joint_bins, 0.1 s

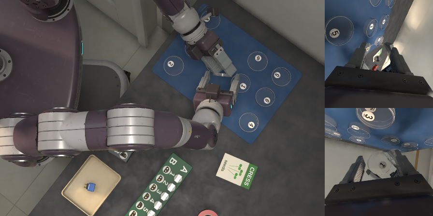R joints -5 46 7 100 -88 -48 13, 535 16 75, 26 77 -58, -95 11 -29, 72. L joints -4 20 43 98 132 46 114, 536 40 81, 64 -57 -51, 47 -23 85, 58. Torso joints 611. Base. Camera 387 -253 1326, -1 14 -99, 100 6 0

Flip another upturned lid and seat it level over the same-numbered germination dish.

128 128 128 128 128 128 128 148 128 128 128 128 128 128 128 148 128 128 128 128
